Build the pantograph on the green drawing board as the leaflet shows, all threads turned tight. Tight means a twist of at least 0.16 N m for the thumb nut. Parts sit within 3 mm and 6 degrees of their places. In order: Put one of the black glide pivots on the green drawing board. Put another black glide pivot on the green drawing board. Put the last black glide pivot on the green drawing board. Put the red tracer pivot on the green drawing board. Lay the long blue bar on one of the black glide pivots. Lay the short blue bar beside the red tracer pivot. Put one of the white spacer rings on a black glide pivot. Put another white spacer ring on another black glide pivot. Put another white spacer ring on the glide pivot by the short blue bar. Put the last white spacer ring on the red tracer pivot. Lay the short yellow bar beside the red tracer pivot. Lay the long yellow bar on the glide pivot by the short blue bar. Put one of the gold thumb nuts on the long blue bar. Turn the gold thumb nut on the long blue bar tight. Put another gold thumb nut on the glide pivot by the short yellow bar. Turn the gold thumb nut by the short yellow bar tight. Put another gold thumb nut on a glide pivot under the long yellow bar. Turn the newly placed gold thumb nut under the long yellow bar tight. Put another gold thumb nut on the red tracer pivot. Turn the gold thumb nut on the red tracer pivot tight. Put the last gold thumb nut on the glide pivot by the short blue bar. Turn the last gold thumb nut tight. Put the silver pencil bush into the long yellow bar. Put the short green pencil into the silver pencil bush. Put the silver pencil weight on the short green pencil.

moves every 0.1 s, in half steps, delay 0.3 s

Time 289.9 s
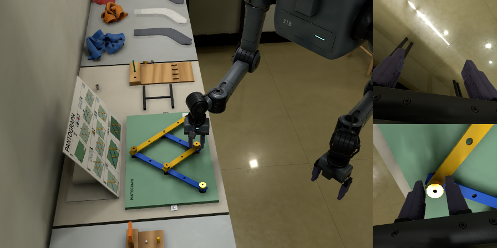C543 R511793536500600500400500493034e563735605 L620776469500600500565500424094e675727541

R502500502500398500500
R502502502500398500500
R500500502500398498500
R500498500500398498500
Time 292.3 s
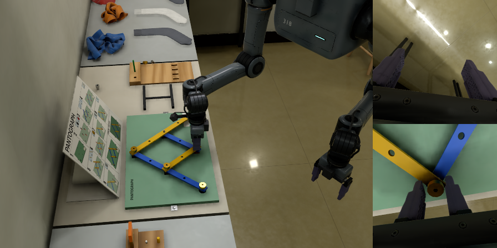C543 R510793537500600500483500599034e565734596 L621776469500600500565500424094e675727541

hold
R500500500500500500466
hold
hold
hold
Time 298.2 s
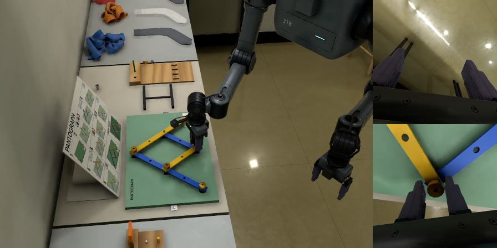C543 R510793537500600500448500586034e558735602 L621776469500600500565500424094e675727541

R500500500500398500500
R500498500500398500500
R502500500500398500500
R502500502500398500500
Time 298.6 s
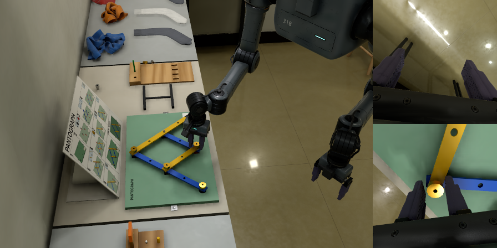C543 R510793536500600500402500522034e562735604 L621776469500600500565500424094e675727541

R502500500498398498500
R502500500500398498500
R502500502500398500500
R500500502500398500500
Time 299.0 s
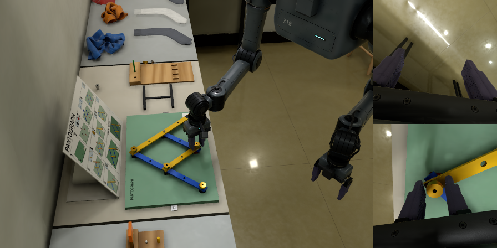C543 R511793536500600501416500445034e565735607 L620776469500600500565500424094e675727541

R500500502500398500500
R500500500500398500500
R500500500500398500500
R498500502500398498500
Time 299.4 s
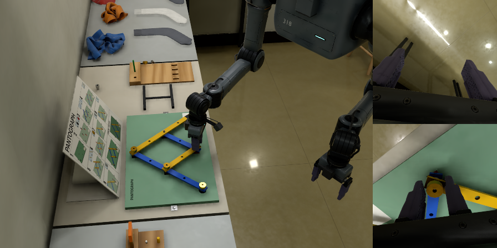C543 R511793537500600501481501402034e567735607 L620776469500600500565500424094e675727541

R498500502500398498500
R500500502500398500500
R500500500500398500500
R498500500500398500500e495498478
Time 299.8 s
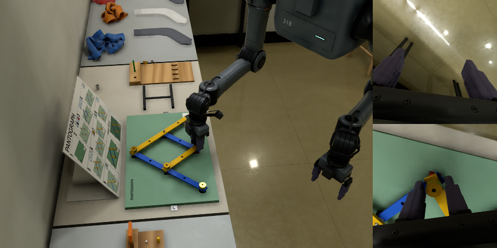C543 R511793537500600501557501418034e568735606 L620776469500600500565500424094e675727541

R496498500500396500500
R498500500500398500500
R500500500500398500500
R498500500500398500500
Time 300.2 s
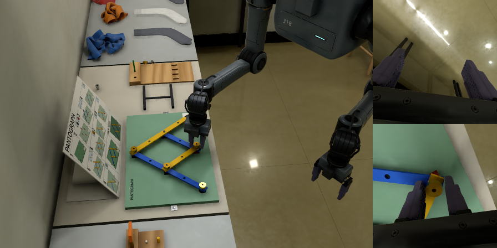C543 R511793537499600500599501484034e568735603 L621776469500600500565500424094e675727541

R498500498502398500500
R498500498502398500500
R500500498500398498500e496498486
R500500498500398498500e503500496
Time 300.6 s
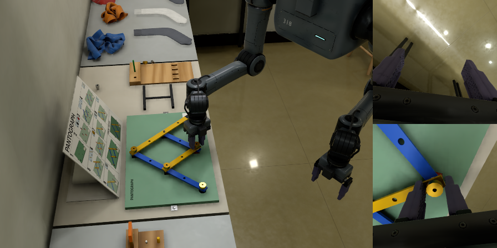C543 R510793537499600499580501560034e566735599 L621776469500600500565500424094e675726541

R502500500500398500500e502500498
R500500500500398500500e502502500
R498500498500424500500
R500500500500468500500
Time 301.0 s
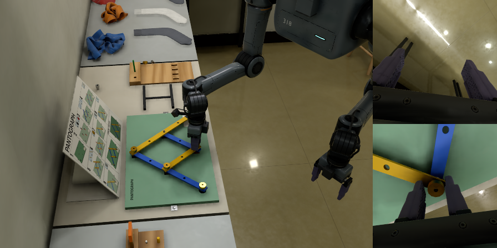C543 R510793537500600499513501599034e564734596 L620776469500600500565500424094e675726541

hold
R500500500500500500500
R502500500500500500466
hold
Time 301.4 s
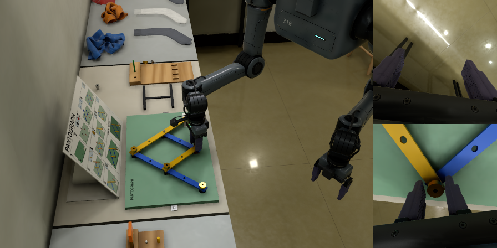C543 R510793537500600499460501592034e564734595 L620776469500600500565500424094e675727541

R500500500
hold
hold
R500500500500528500500
R500500500500570500500
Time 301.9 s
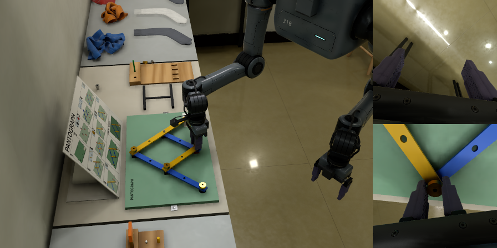C543 R510793537500600499460501592025e564734595 L620776469500600500565500424094e675726541

R500500502500596500500
R500500502500602502500
R500500502500602500500
R500500500500602500500
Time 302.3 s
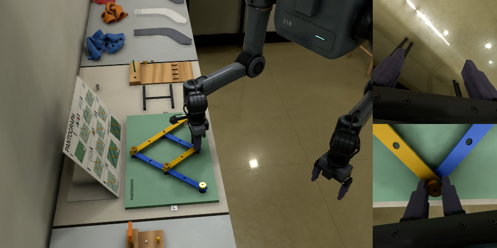C543 R510793537500600500485501599024e565735597 L620776469500600500565500424094e675727541

R502502500500604500500
R502500500500604500500
R502500500500602500500
R502502500500602500500
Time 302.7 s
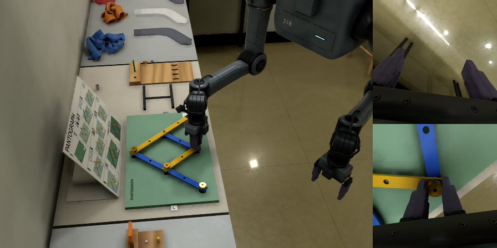C543 R510793537500600500560500580024e568735602 L621776469500600500565500424094e675727541

R502502500500602500500
R502500498500602500500
R502502498500602500500
R502502498498602500500
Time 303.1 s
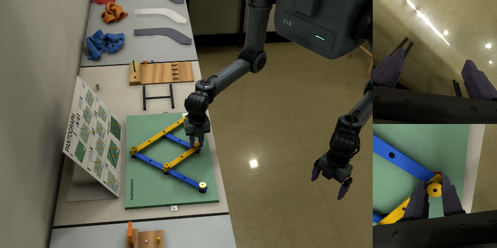C543 R510793537500600500599500512024e568735606 L620776469500600500565500424094e675726541

R502502498498602500500
R502502498500604500500
R502502496500604500500
R502502496500602500500
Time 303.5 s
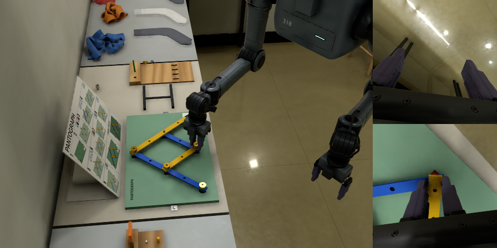C543 R511793537500600501578501437024e568735607 L620776469500600500565500424094e675726541

R500502496498602500500
R500502496498602500500
R500502496498602500500
R500502496498602500500
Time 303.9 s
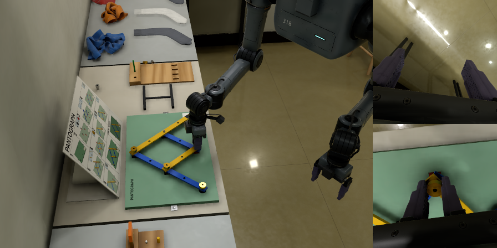C543 R511793537500600501509501400024e565735608 L620776470500600500565500424094e675726541

R498502496500602500500
R498502496500602500500
R498502498498604500500
R498502498498604500500
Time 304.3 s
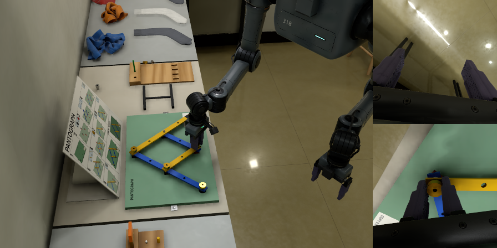C543 R511793537500600500435501424024e563735606 L620776469500600500565500424094e675726541

R498502498500602500500
R498502498500602500500e491498489
R498502498500602500500e500500496
R498502500500602500500e504500498
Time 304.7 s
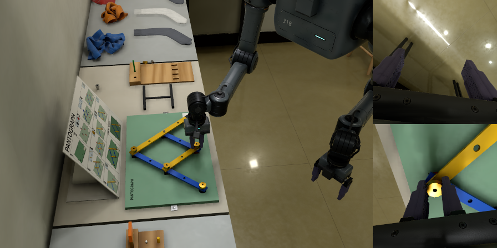C543 R511793537501600500400501494024e560735602 L621776469500600500565500424094e675726541

R498502500500604500500e502498496
R498502500500602500500e497498494
R500502500500602500500e495498495
R500502500500602500500
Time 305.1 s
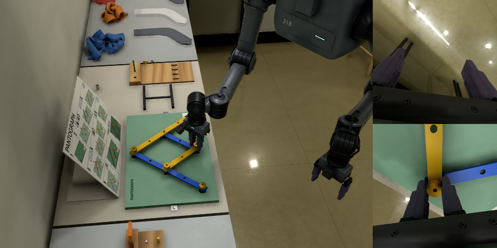C543 R510793537501600499426501567024e558735601 L620776469500600500565500424094e675727541

R500502500500574500500
R500502500502532500500
hold
R500502500500500500500
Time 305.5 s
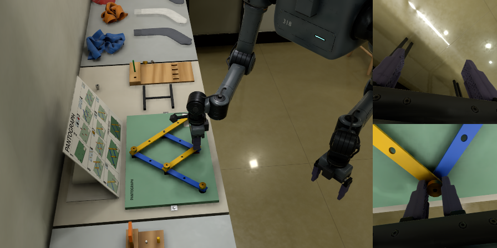C543 R510793537500600499497501600024e557734599 L620776469500600500565500424094e675727541

hold
R500502498500498500510
hold
hold
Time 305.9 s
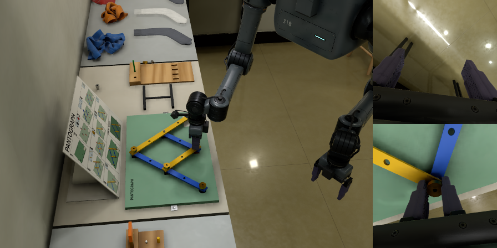C543 R510793537500600500512500599024e555734599 L620776469500600500565500424094e675727541

hold
hold
hold
hold
R500500500500472500500
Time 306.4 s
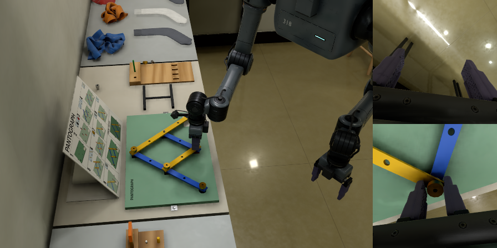C543 R510793537499600500512500599034e555734599 L620776469500600500565500424094e675727541

R500500500500428500500
R500500500500402500500
R500500498500396500500
R502500498500398500500
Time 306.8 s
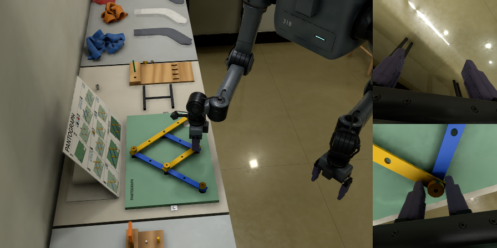C543 R510793537500600500503500600034e556734599 L620776469500600500565500424094e675727541

R502498498498398500500
R502500500498396500500
R502500500500396500500
R500500500500398500500
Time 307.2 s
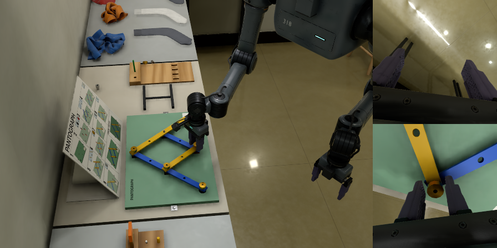C543 R510793536500600500432500573034e559735602 L620776469500600500565500424094e675727541

R500498500500398500500
R502500500500398500500
R502500502500398500500
R502500500500396498500
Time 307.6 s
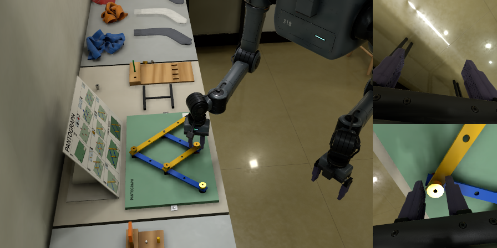C543 R510793536500600500400500501034e563735605 L620776469500600500565500424094e675727541

R500500500500396498500
R500500502498398500500
R502500502498398500500
R502500502500398500500
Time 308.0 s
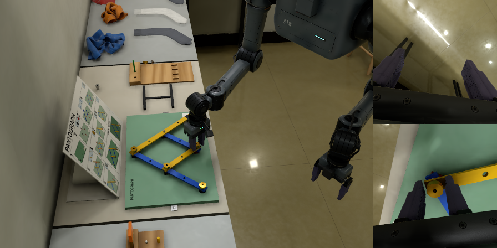C543 R511793536500600501430501429034e565735607 L621776469500600500565500424094e675727541

R500500500500396500500
R498500502500396500500
R498500502500396500500
R500500502500396500500
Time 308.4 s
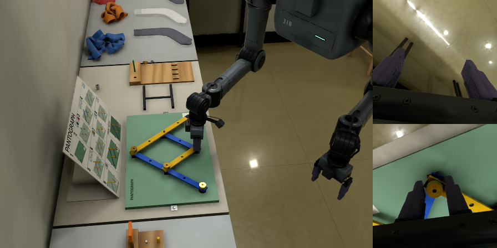C543 R511793537500600500502500400034e568735607 L621776469500600500565500424094e675727541

R500500500500398500500
R498500500502398500500e493498479
R496500500502398500500
R496498500500398500500
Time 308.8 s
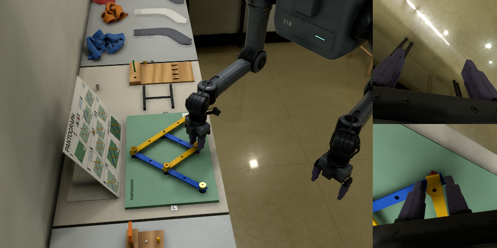C543 R511793537499600500575500433034e569735606 L620776469500600500565500424094e675727541

R500500500500398498500
R500500500500424498500
R500500500500468500500
R500500500
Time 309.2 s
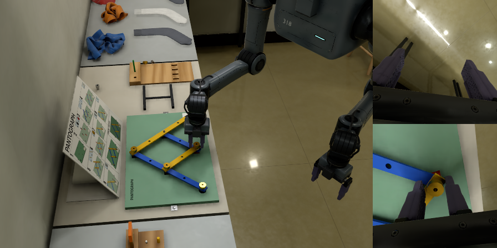C543 R510793537499600500600501507034e567735602 L620776469500600500565500424094e675727541

hold
R500500500500500500466
hold
hold
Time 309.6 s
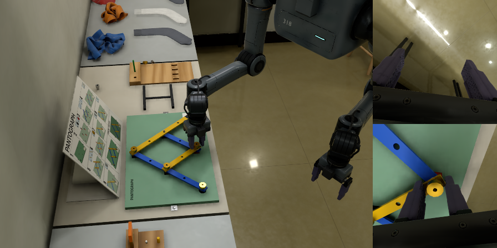C543 R510793537499600500592501540034e566735600 L620776469500600500565500424094e675727541

hold
hold
hold
hold
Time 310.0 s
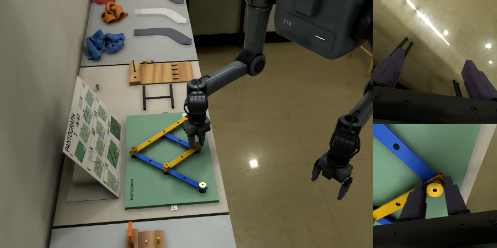C543 R510793537499600500592501540025e566735600 L620776469500600500565500424094e675727541

R500500500500528500500
R502500500500572500500
R502500500500598500500
R502500500500606500500
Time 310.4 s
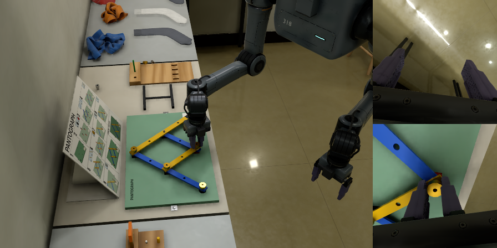C543 R510793537499600500593500537023e566735600 L620776469500600500565500424094e675727541

R502500498500606500500
R502500498500604500500
R502500498498604500500
R502500498498604500500
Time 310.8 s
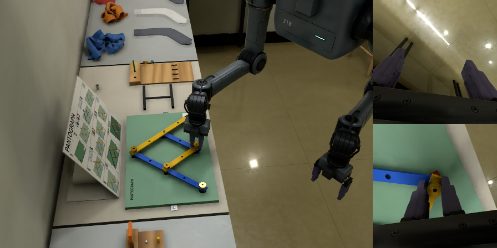C543 R511793537500600501593501464023e568735603 L621776469500600500565500424094e675727541

R502500498500604500500
R502500496500604500500
R500500496500604500500
R500500496498604500500
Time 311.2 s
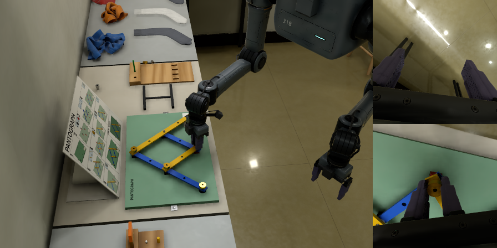C543 R511793537500600501538501408023e568735606 L620776469500600500565500424094e675727541

R500500496498604500500
R500500496500604500500
R500500496500604500500
R498502496500604500500
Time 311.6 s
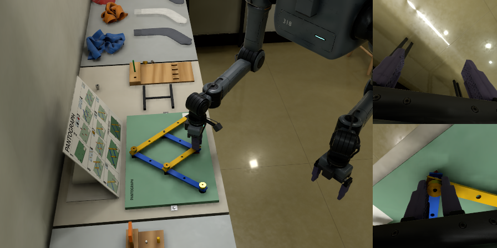C543 R511793537500600500459501409023e567735607 L620776469500600500565500424094e675727541

R498502498498604500500
R498502498498604502500
R498502498500604502500
R498502498500604500500e493498489
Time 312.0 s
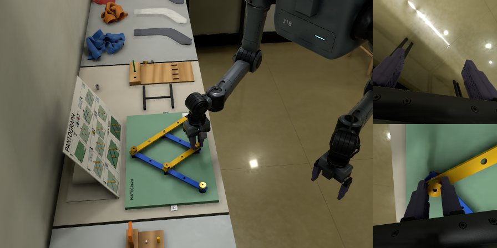C543 R511793537501600500406501467023e564735606 L620776470500600500565500424094e675727541

R498502498500604500500
R498502500500604500500
R498502500500604500500
R498502500500604500500
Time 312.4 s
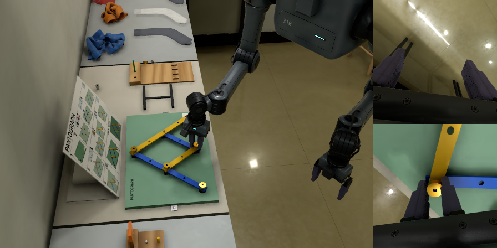C543 R510793537501600500411500546023e562735604 L620776469500600500565500424094e675726541

R500502500500578500500
R500502500500536500500
R502502500500510500500
hold
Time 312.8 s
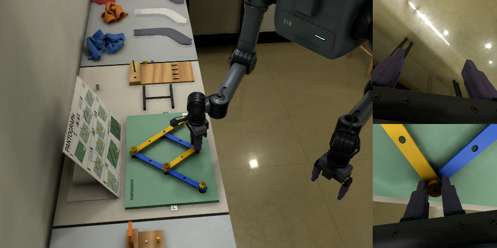C543 R510793537500600499468501595025e559734601 L620776469500600500565500424094e675726541

R502502500500502500510
hold
hold
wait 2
R498500498500474500500
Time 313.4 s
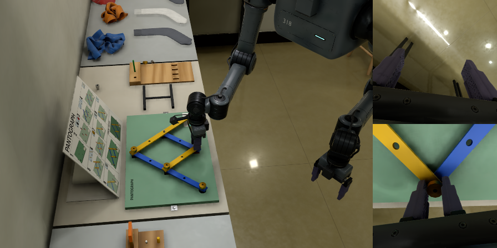C543 R510793537499600500475500597024e558734600 L620776469500600500565500424094e675726541

R498498498500432500500
R500498500500406500500
R502500500500398500500
R502500500500398500500
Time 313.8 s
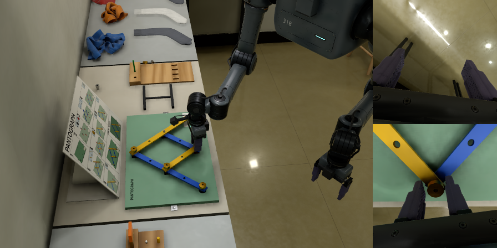C543 R510794537500600500468500595034e559734600 L620776469500600500565500424094e675726541

R502498498498400500500
R500498500500400500500
R502500500500400500500
R500500500500428500500
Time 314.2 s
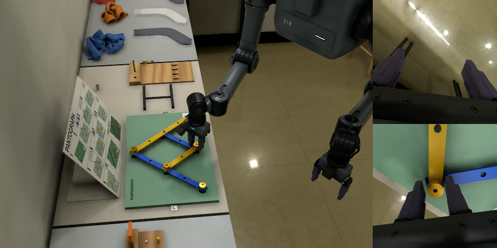C543 R510794536500600500412500547034e561735603 L621776469500600500565500424094e675726541

R502500500498470500500
hold
R500500500500500498500
hold
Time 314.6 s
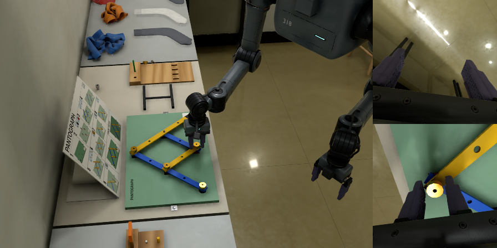C543 R511793536500600500402500479034e564735606 L620776469500600500565500424094e675726541

R500500498500500500465
hold
R500500500
hold
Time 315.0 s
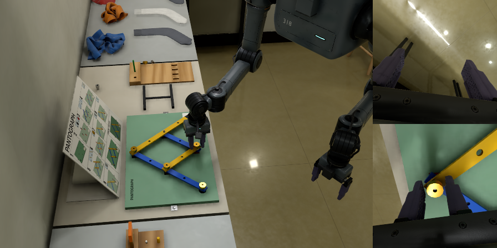C543 R511793536501600500403501476034e564735606 L620776469500600500565500424094e675726541

hold
hold
hold
R498500500500524500500
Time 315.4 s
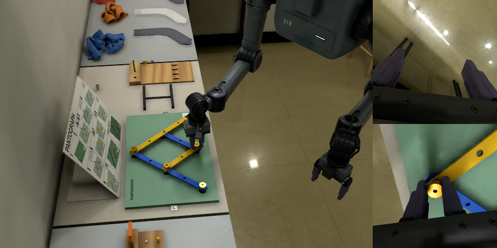C543 R511793536501600500403501476025e564735606 L621776469500600500565500424094e675726541

R498500500500562500500
R498500500500584500500
R498500500500588500500
R498502500502588500500
R498502500502588500500e487500494
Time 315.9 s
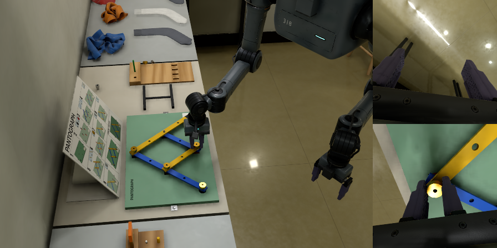C543 R511793536501600499400501498025e564735605 L621776469500600500565500424094e675726541

R500502502500566500500
R502502502500532500500
hold
hold
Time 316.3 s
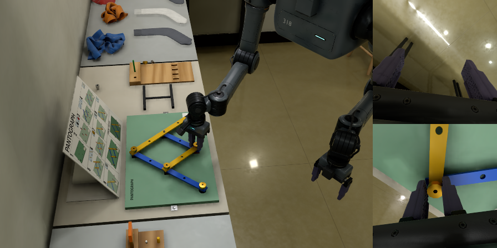C543 R510793536501600499420501560025e561735603 L620776469500600500565500424094e675727541

R502500500500500500510
R502500500500500500509
hold
hold
hold
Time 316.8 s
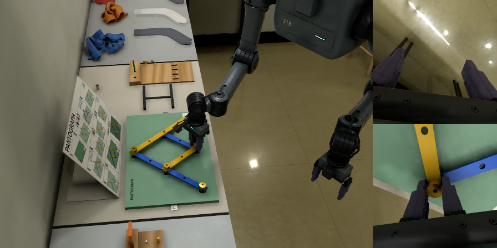C543 R510794536500600499429500570024e561735603 L620776469500600500565500424094e675727541

hold
R498494500
R496472502
R490454513
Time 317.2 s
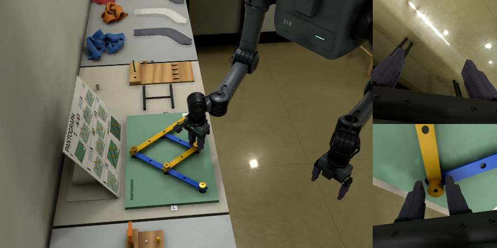C543 R510794536500600499429501570034e561735603 L621776469500600500565500424094e675727541

R469462544500498500500
R450480573498496498500
R442492584494494499500
R440498586490492499500
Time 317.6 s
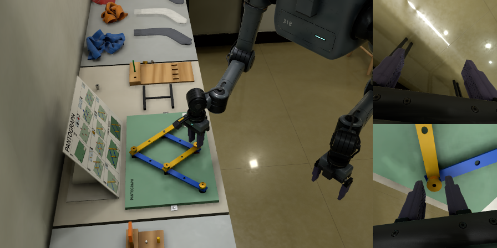C543 R509788537500600499429500571033e556734607 L621776469500600500565500424094e675727541

R438500586488488501500
R438500586486486502500
R438500584482482502500
R436500584480478502500
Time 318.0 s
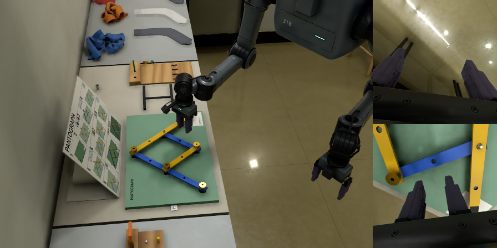C543 R497785555501600494426504567033e560735612 L620776469500600500565500424094e675727541

R438500584476476505500
R438498584473474507500
R439500582471472510500
R439498580467470510500
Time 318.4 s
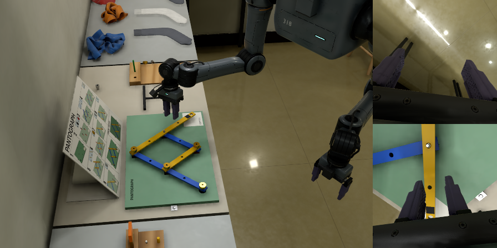C543 R483785574502598481418512555033e566735600 L621776469500600500565500424094e675727541

R439496580463468515500
R439496580462466519500
R441494578460466521500
R446492571460470523500
